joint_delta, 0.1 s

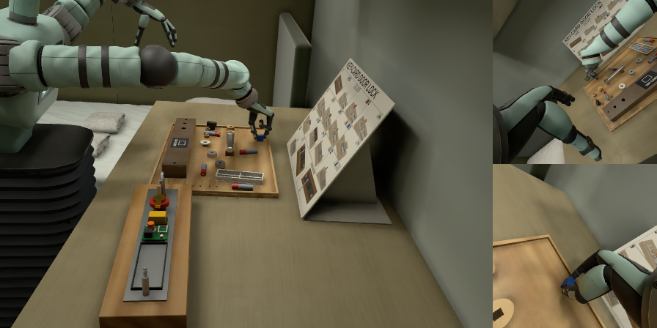R joints 104 23 -94 56 -123 58 -139, 686 26 847, -1 0 -100, 98 20 -1, 5, tips 13 26 104, 13 52 105, 5 37 55. L joints 138 78 -82 140 126 -101 123, 384 133 1084, 0 0 -100, -100 0 0, 81, tips 13 10 103, 18 -89 104, 3 -90 105. Torso joints 168. Base. Camera 474 -1218 1327, 13 90 -41, 99 -12 5

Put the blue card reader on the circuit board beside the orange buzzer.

R500500500500500500500495t501511497i502489496m500500500 B500500500
